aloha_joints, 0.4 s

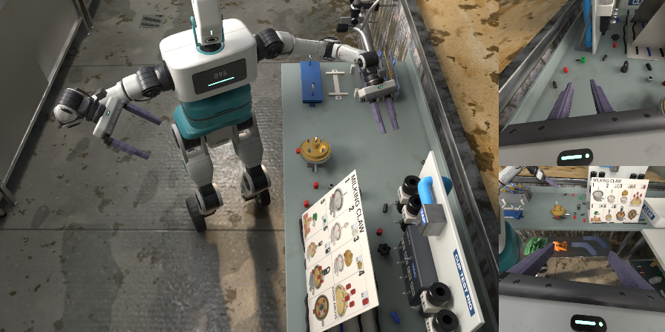R joints -32 75 77 119 -47 88 -22, 330 -308 307, 41 71 -58, 84 -54 -7, 128. L joints -10 64 33 111 -111 66 3, 515 498 146, 79 -6 -62, -7 -100 1, 40. Torso joints 333. Base. Camera 1321 -346 1327, -58 21 -79, 40 91 -5
[-0.176, 1.117, 0.577, 1.940, -1.933, 1.153, 0.050, 0.31, -0.552, 1.305, 1.346, 2.082, -0.828, 1.529, -0.383, 1.00, 0.333, 0.000, 0.000, 0.000]

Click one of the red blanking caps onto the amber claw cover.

[0.239, 1.227, 0.007, 1.669, -2.024, 0.983, 0.172, 0.31, -0.553, 1.304, 1.345, 2.083, -0.829, 1.529, -0.383, 1.00, 0.333, 0.000, 0.000, 0.000]
